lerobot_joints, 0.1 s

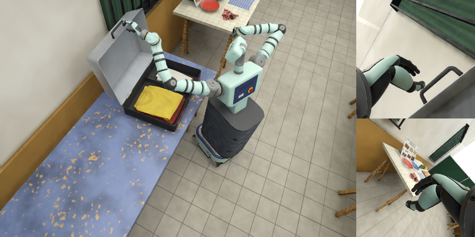R joints 150 99 -115 139 -149 112 -118, 453 -323 268, 21 -15 -97, 79 -55 26, 26, tips 13 20 104, 18 58 105, 4 59 105. L joints 109 93 -56 75 41 -55 67, 616 564 600, 78 50 -38, -31 -21 -93, 24, tips 13 -22 104, 18 -57 105, 3 -61 105. Torso joints 166. Base. Camera -554 1020 1536, 40 -32 -86, -57 -82 4
{"right_j1.pos": 150.0, "right_j2.pos": 98.9, "right_j3.pos": -115.4, "right_j4.pos": 139.0, "right_j5.pos": -149.3, "right_j6.pos": 111.8, "right_j7.pos": -118.2, "right_grip.pos": 32, "right_thumb_x.pos": 12.6, "right_thumb_y.pos": 20.1, "right_thumb_z.pos": 104.0, "right_index_x.pos": 17.8, "right_index_y.pos": 58.4, "right_index_z.pos": 105.3, "right_middle_x.pos": 3.5, "right_middle_y.pos": 59.4, "right_middle_z.pos": 104.8, "left_j1.pos": 109.4, "left_j2.pos": 92.8, "left_j3.pos": -55.8, "left_j4.pos": 75.4, "left_j5.pos": 41.4, "left_j6.pos": -55.1, "left_j7.pos": 66.9, "left_grip.pos": 30, "left_thumb_x.pos": 13.4, "left_thumb_y.pos": -22.5, "left_thumb_z.pos": 103.8, "left_index_x.pos": 17.8, "left_index_y.pos": -57.5, "left_index_z.pos": 104.8, "left_middle_x.pos": 3.1, "left_middle_y.pos": -61.3, "left_middle_z.pos": 105.0, "t1.pos": 166.3, "forward.pos": 0.0, "left.pos": 0.0, "turn_left.pos": 0.0}

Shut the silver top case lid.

{"right_j1.pos": 150.0, "right_j2.pos": 98.9, "right_j3.pos": -115.4, "right_j4.pos": 139.0, "right_j5.pos": -149.2, "right_j6.pos": 111.8, "right_j7.pos": -118.2, "right_grip.pos": 32, "right_thumb_x.pos": 12.6, "right_thumb_y.pos": 20.1, "right_thumb_z.pos": 104.0, "right_index_x.pos": 17.8, "right_index_y.pos": 58.4, "right_index_z.pos": 105.3, "right_middle_x.pos": 3.5, "right_middle_y.pos": 59.4, "right_middle_z.pos": 104.8, "left_j1.pos": 109.6, "left_j2.pos": 92.2, "left_j3.pos": -55.8, "left_j4.pos": 74.2, "left_j5.pos": 40.9, "left_j6.pos": -54.5, "left_j7.pos": 66.4, "left_grip.pos": 36, "left_thumb_x.pos": 12.5, "left_thumb_y.pos": -18.0, "left_thumb_z.pos": 104.5, "left_index_x.pos": 17.8, "left_index_y.pos": -61.0, "left_index_z.pos": 105.5, "left_middle_x.pos": 3.1, "left_middle_y.pos": -60.6, "left_middle_z.pos": 104.9, "t1.pos": 166.3, "forward.pos": 0.0, "left.pos": -0.2, "turn_left.pos": 0.0}
